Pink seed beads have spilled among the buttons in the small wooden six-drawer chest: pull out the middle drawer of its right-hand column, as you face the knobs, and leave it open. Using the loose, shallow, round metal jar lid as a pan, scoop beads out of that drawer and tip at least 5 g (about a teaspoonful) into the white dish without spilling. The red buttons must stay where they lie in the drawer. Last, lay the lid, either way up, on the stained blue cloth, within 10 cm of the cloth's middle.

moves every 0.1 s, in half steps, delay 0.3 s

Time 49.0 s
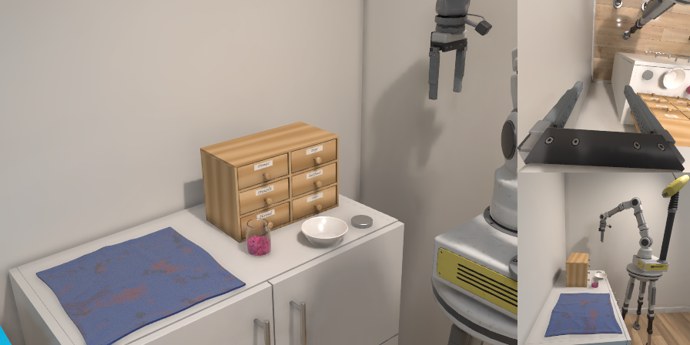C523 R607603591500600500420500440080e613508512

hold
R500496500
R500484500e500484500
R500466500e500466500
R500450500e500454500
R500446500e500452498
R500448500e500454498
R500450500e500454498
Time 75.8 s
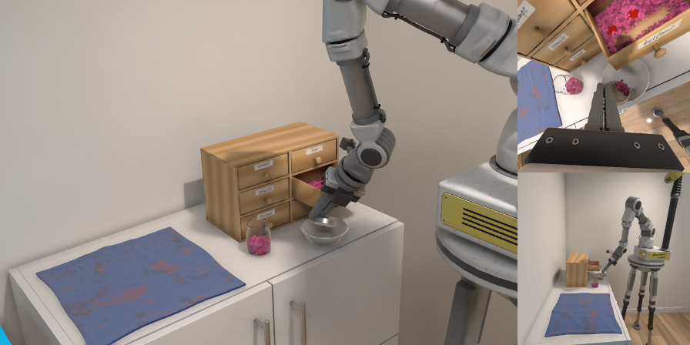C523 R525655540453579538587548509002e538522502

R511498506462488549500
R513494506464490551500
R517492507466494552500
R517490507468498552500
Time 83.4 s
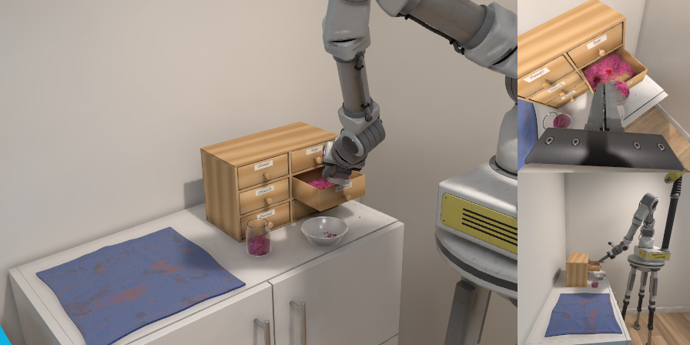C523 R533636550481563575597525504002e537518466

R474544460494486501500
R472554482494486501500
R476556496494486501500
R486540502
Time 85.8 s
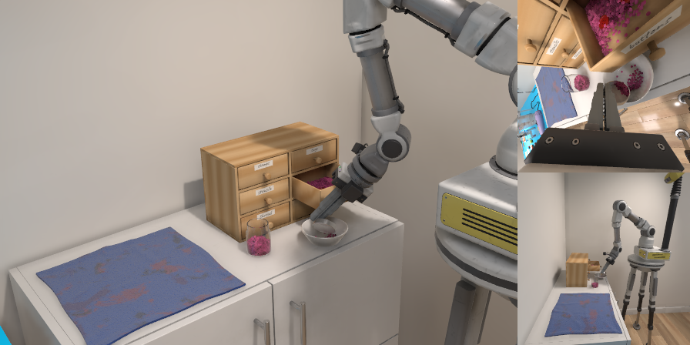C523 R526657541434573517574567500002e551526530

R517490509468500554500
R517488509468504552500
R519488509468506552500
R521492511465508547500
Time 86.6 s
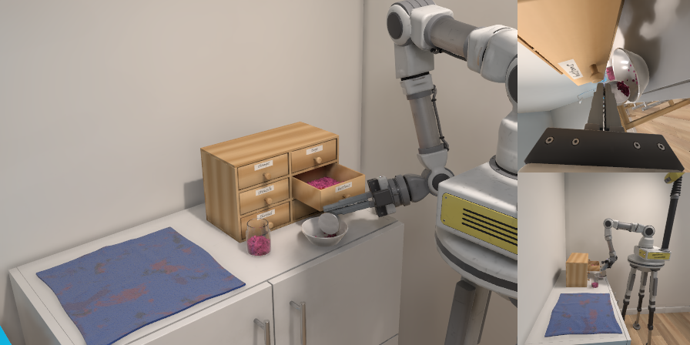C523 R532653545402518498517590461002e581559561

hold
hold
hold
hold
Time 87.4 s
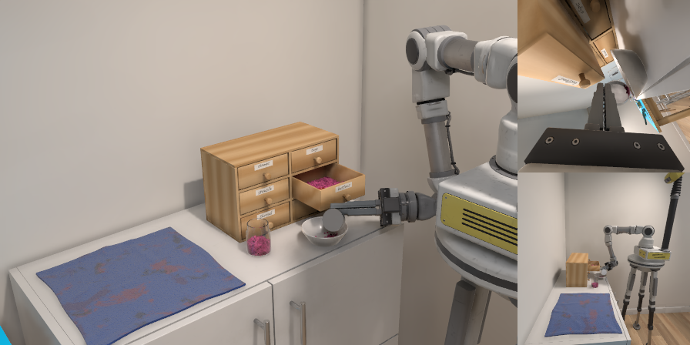C523 R535653546400501502499583444002e589570564

R497426495532508464500e459352462
R490416511515516466500e472342445
R484412528501524468500
R470428550490528470500
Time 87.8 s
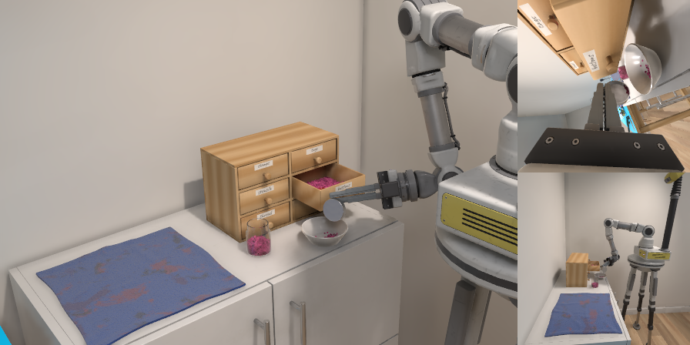C523 R534642545403521508517592464002e582547559

R464454567486530474500
R461492575487528478500
R461522571489524480500
R472550552492518487500
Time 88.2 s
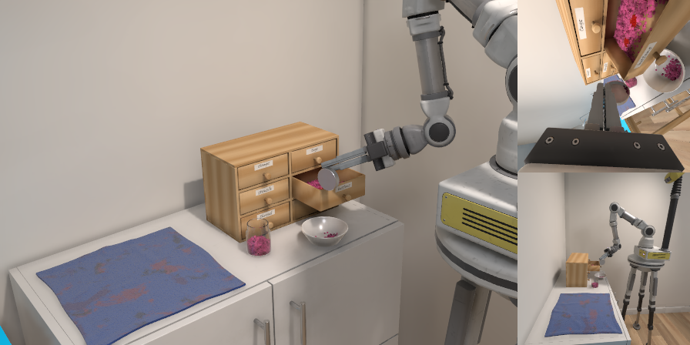C523 R529628554412542523529586457002e579517544

R481560534495512491500
R492546515
R497520506
hold
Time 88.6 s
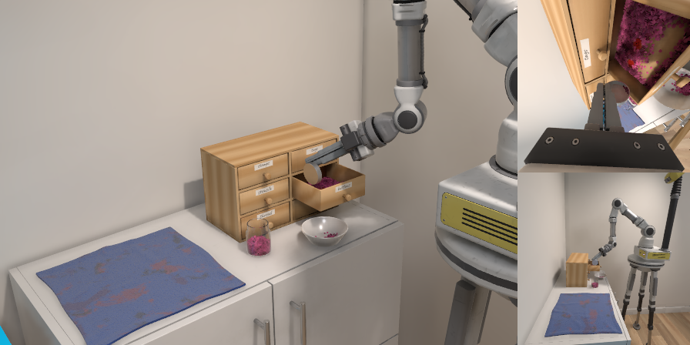C523 R523636565420551531531580448002e574517542

hold
hold
hold
R500520500498500500500
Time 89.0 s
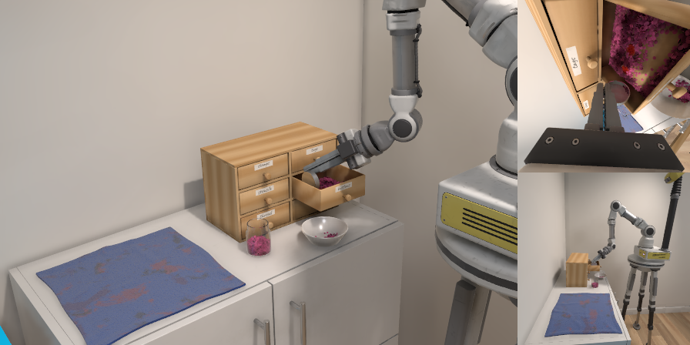C523 R523638565421552532532579448002e573520543

R504536503496502501500
R513536510
R526518518
R537506524
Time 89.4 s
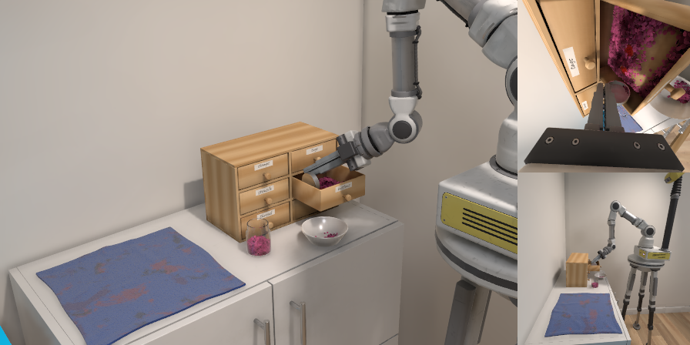C523 R523642565421552531531579447002e573523545

R542502528
R544502531
R542500532
R533500537
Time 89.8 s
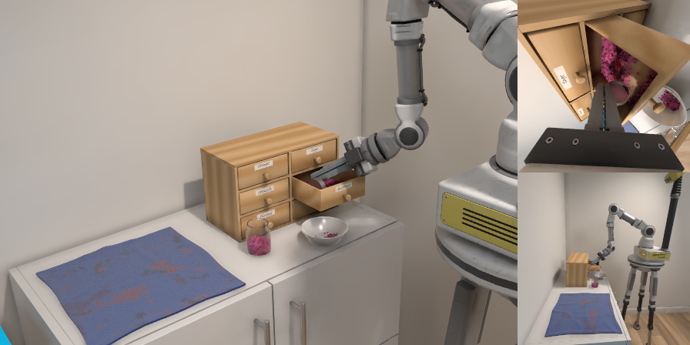C523 R529644570421552531531579446002e576526549

R522500540
R517500535
R519500525503500496500
R518500517511500483500
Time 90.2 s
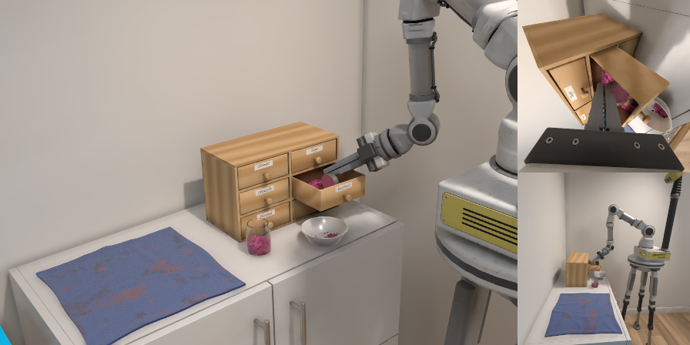C523 R536644577421552531531579447002e582526551

R513498510521500469500
R507498505528500460500
R507500505530500458500
R504502503531500456500
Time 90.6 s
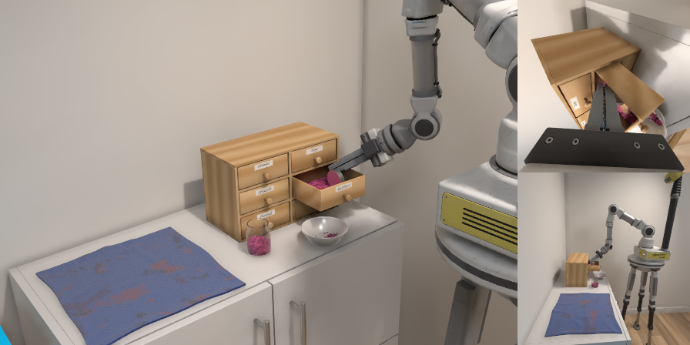C523 R539644581426558535539579452002e580523549

R500504500531502456500
R495504495528502458500
R493504493528502458500
R491500491528500458500
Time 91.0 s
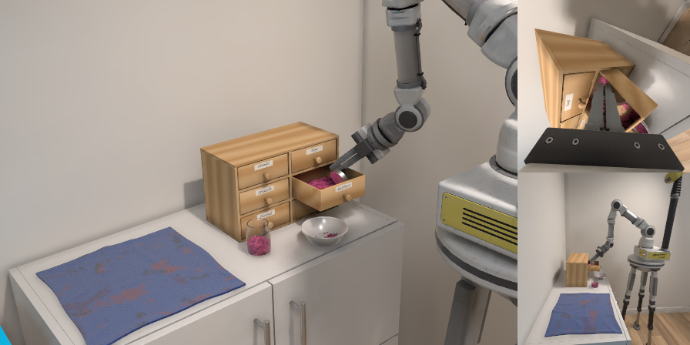C523 R540644581444568548561572468002e566517536

R494496487531500456500
R501490478530500458500
R507484469530502458500
R505478468528502458500
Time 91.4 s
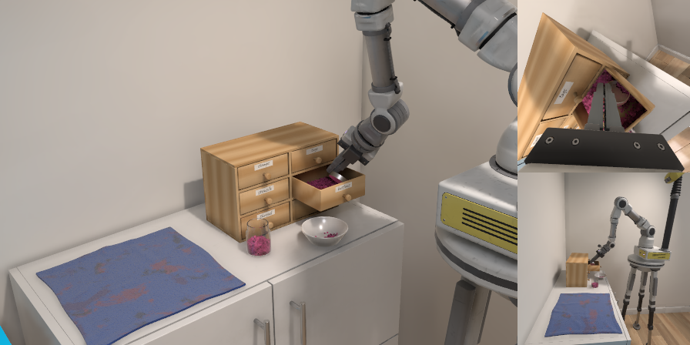C523 R539644580462571560578559479002e553517524

R494474471528502460500
R486466474523500467500
R484462471518500476500
R484472455508496487500
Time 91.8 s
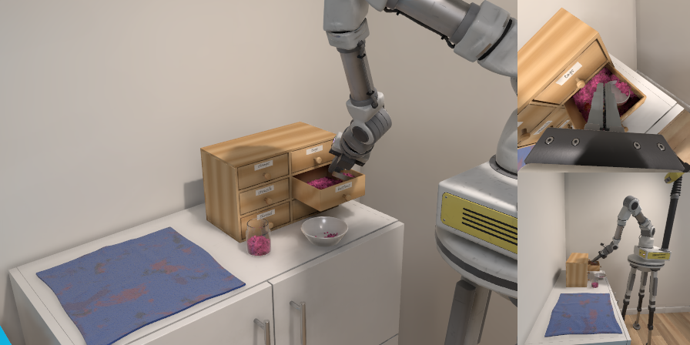C523 R539640574484565575593535490001e535523490

R485490437501492496500
R485500425496488499500e515480456
R485502423494486501500
R483504423494486501500
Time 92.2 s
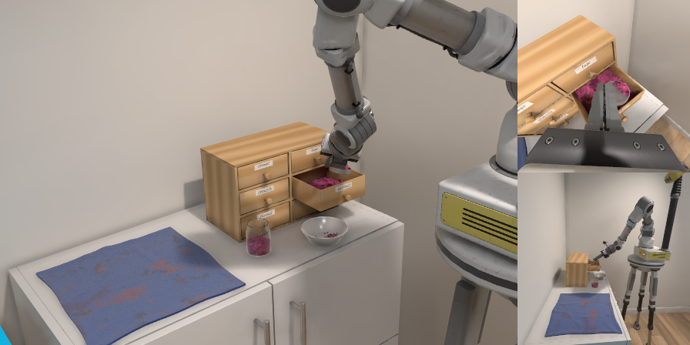C523 R536635565489560579597525495002e533524470

R483510425494486501500
R480516428494488501500
R477524434494488501500
R474534444494486501500
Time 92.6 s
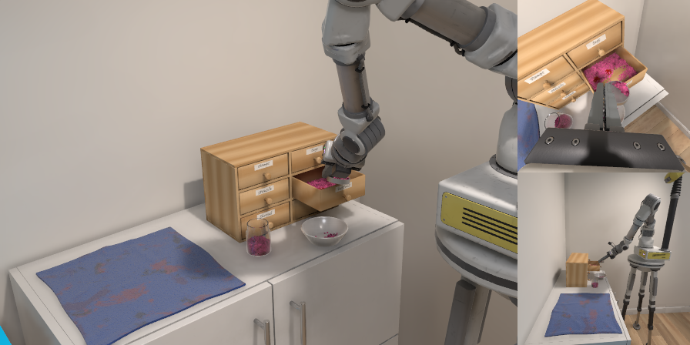C523 R533635551482563575597526502002e535521464

R474544460494486501500
R474554482494486501500
R476558496494486501500
R484540502
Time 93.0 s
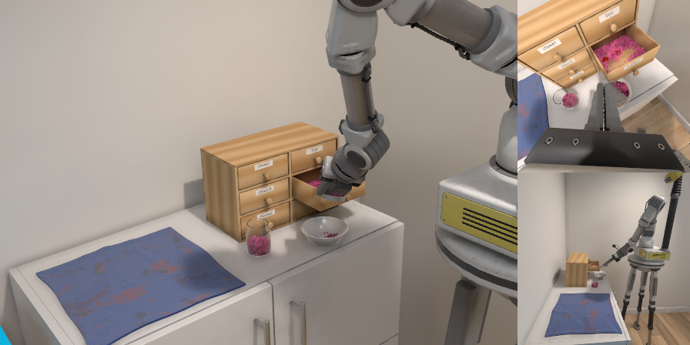C523 R528642538474566570596527510002e535523457

R494516501496496499500
hold
hold
R500500502
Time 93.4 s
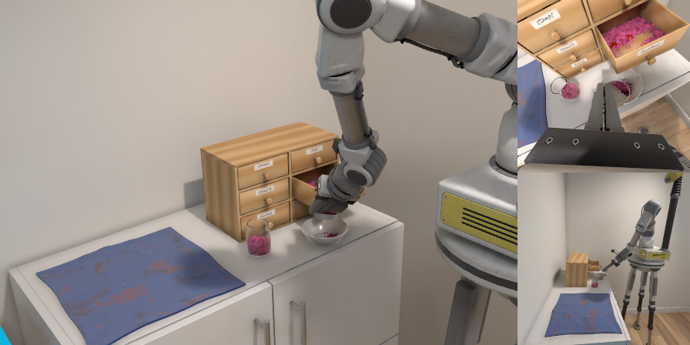C523 R525650538469568567595528515001e531529461

hold
hold
hold
R499512504480500509500
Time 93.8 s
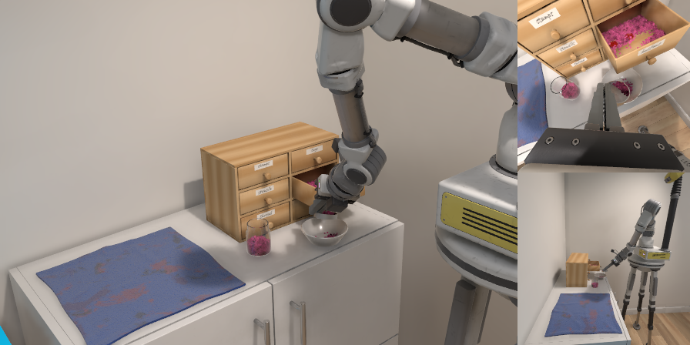C523 R525650538470568566595527515001e532529462

R499524508461500520500
R500528512448498527500e530456705
R499524508447492531500e547470705
R501516506451488533500e562488697
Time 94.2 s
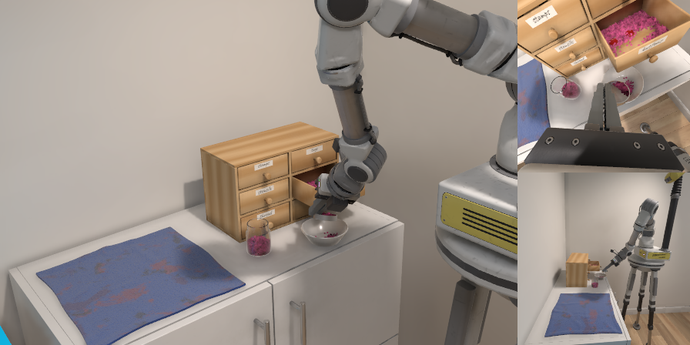C523 R525652539466574558593534511002e532525475

R503512507454486538500
R505506505457486542500
R509502505461486547500
R511498506462488549500
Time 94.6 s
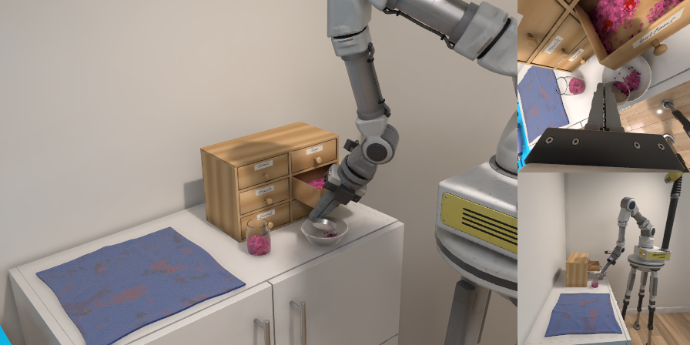C523 R525656541447579530583555502001e542523512

R513494506464490549500
R513492506466494552500
R517490509468500552500
R519490509468504552500
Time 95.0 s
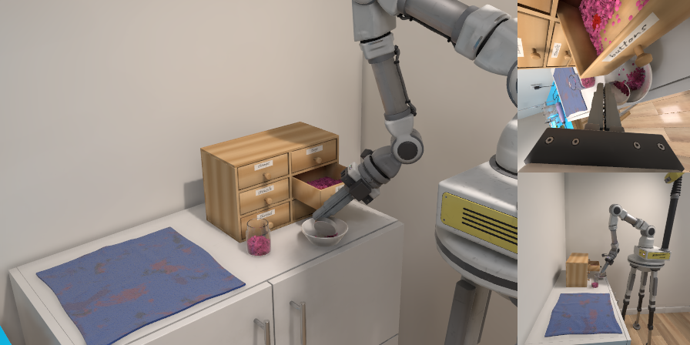C523 R527656542423563507562578491001e556533539

R519490509468506552500
R519492511467508548500
R520494513463512545500
R518496513460512541500
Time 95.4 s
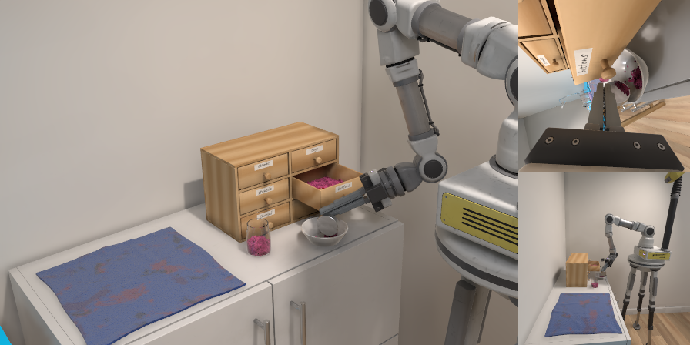C523 R530654543406533497532590471001e571551555

R519498511458512536500
R511500508472508522500e548548515
R506500503
hold
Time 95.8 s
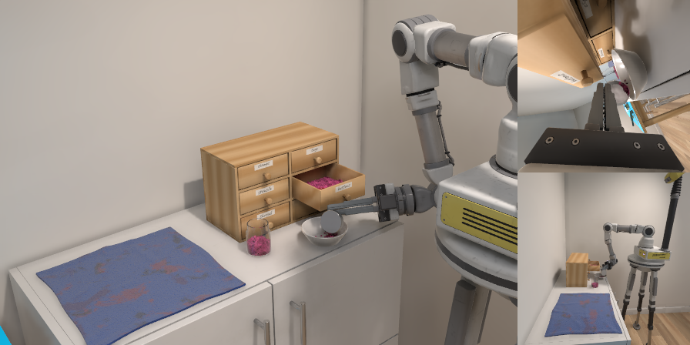C523 R534653546400504500504584446001e584568562

R500500500500500500500
hold
hold
hold
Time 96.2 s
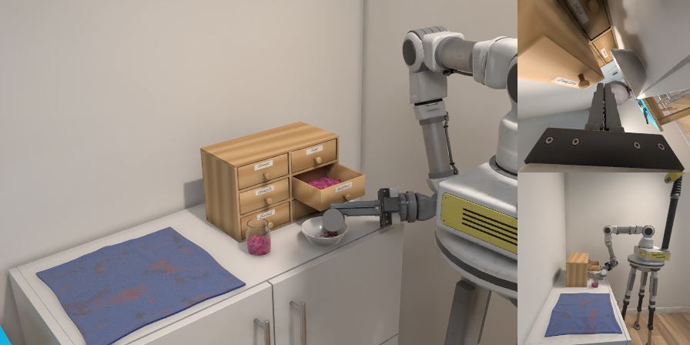C523 R535653546400501502499581442001e588570563

hold
R499480494520500485500
R499458490539500471500
R498438490542504464500
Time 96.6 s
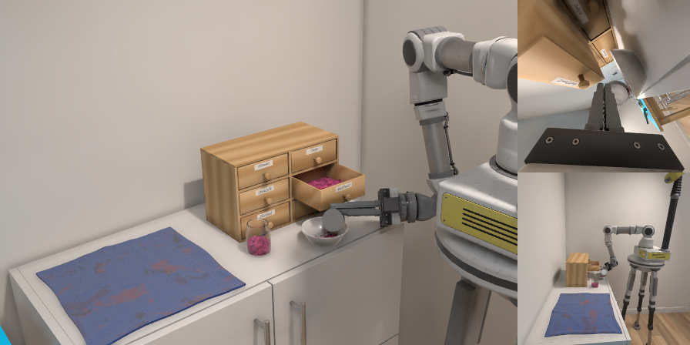C523 R535654546400500502499581442001e588570563

R497430493532510464500
R493418505515516466500
R487414520501522468500
R477428543490528470500
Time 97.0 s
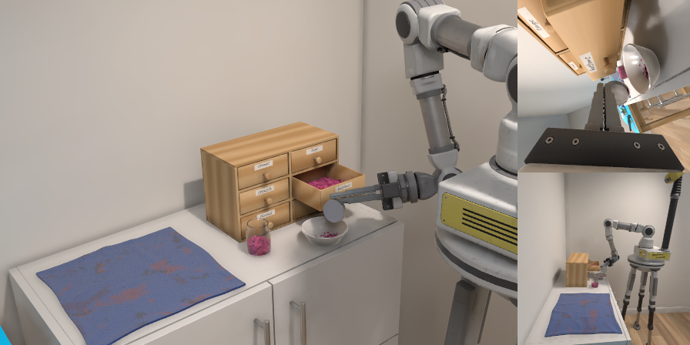C523 R534643545403521508517591463001e581548559

R469450558486530472500
R466488566487528476500
R466518564489524480500
R475548547492518487500
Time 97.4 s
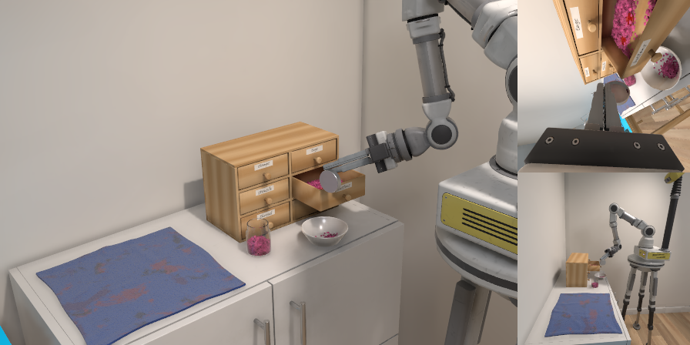C523 R530629552412542523529585456001e579518545

R485558530495510493500
R494544513499504496500
R497518506500502498500
R500502500
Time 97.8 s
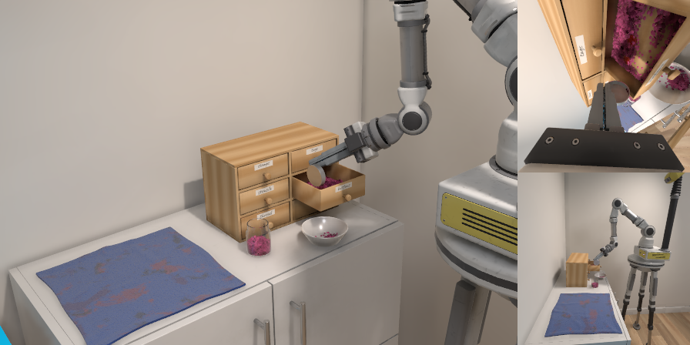C523 R526634561420551530531579447001e575515541

hold
hold
hold
R502520500498500502500
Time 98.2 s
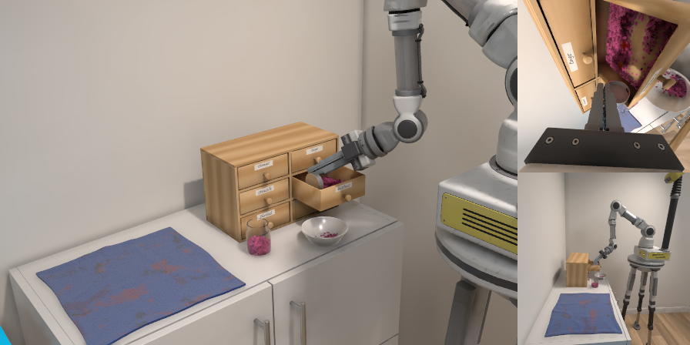C523 R525638562421552531531579447001e573519543

R504536503498502502500
R513536508
R520518515
R533506523
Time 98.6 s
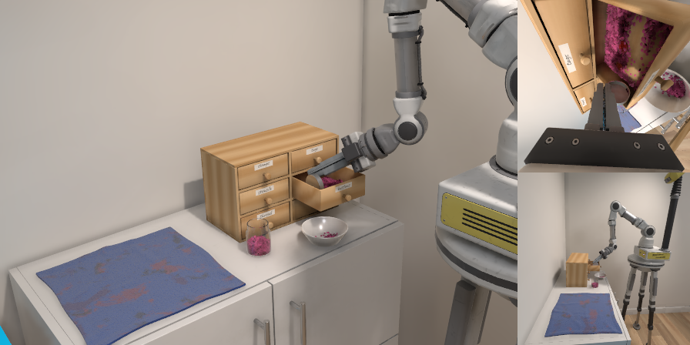C523 R525642563420552531530578446001e572523545

R538502528
R542500530
R542500530
R540500532
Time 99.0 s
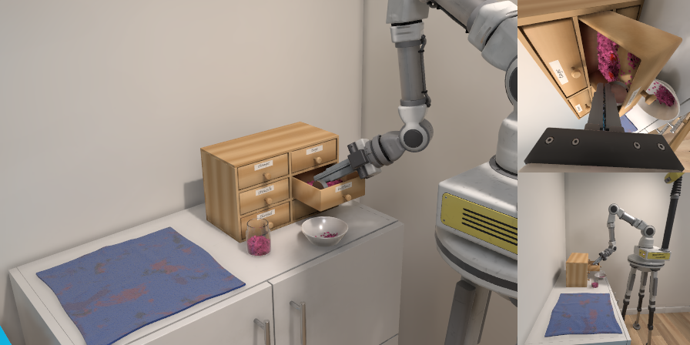C523 R530644566421552531530578446001e574526547

R534500533
R530500529
R525500522501500496500
R518500513511500483500
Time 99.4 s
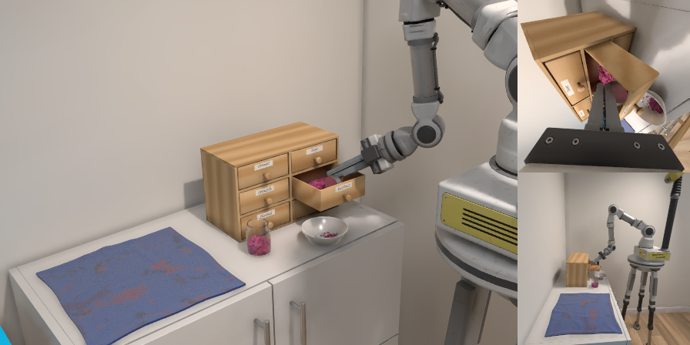C523 R539644573421552531530578446001e581526551

R513498510521500469500
R507498505528500460500
R507500505528500458500
R504502503528500458500
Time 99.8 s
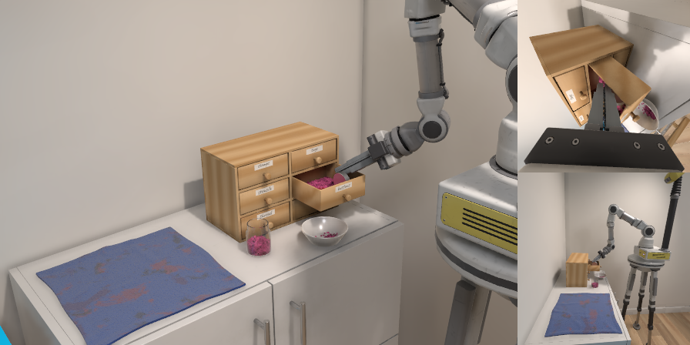C523 R543644576426558535538578451001e580523548

R500504500528500458500
R494504497530500458500
R491504493530502458500
R491500493530502458500
